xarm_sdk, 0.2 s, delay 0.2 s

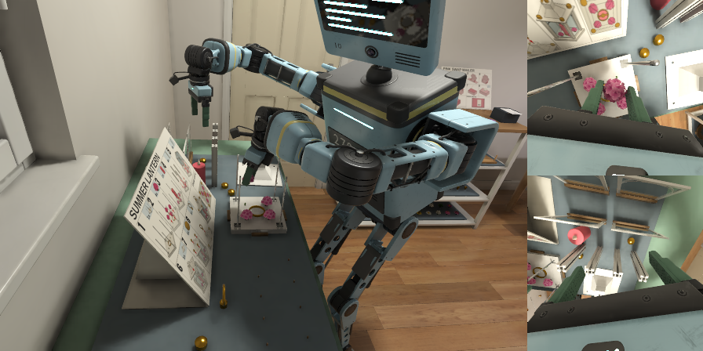R 484 -401 1092, 1 0 -100, 0 -100 0, 110. L 434 -87 1005, 17 -19 -97, -75 -66 0, 39. Base. Camera 827 648 1514, -45 -74 -51, -88 47 8
right.set_servo_cartesian([484.0, -400.9, 1092.0, -179.7, -0.3, 0.0])
right.set_gripper_position(850)
left.set_servo_cartesian([433.8, -87.2, 1005.0, -180.0, -14.6, -48.8])
left.set_gripper_position(301)
base.move(0.0, 0.0, 0.0)

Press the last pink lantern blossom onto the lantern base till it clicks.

right.set_servo_cartesian([484.2, -400.6, 1092.2, -179.7, -0.3, 0.0])
left.set_servo_cartesian([432.9, -101.0, 938.6, -180.2, -15.0, -48.8])
left.set_gripper_position(201)
